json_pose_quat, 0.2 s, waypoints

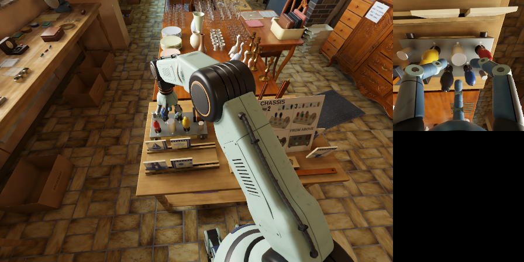R 586 257 182, 2 4 -100, 56 83 4, 51, tips 0 -34 147, 30 17 146, -29 16 146. Base. Camera 44 200 769, 58 -8 -81, -14 -99 0
{"arm": {"position": [0.586, 0.257, 0.182], "rotation": [0.006, 0.295, 0.955, 0.021], "gripper": 0.051, "thumb": [0.000, -0.034, 0.147], "index": [0.030, 0.017, 0.146], "middle": [-0.029, 0.016, 0.146]}, "base": [0.000, 0.000, 0.000]}

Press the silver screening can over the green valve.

{"arm": {"position": [0.581, 0.255, 0.218], "rotation": [0.048, 0.302, 0.950, 0.067], "gripper": 0.052, "middle": [-0.029, 0.017, 0.146]}}
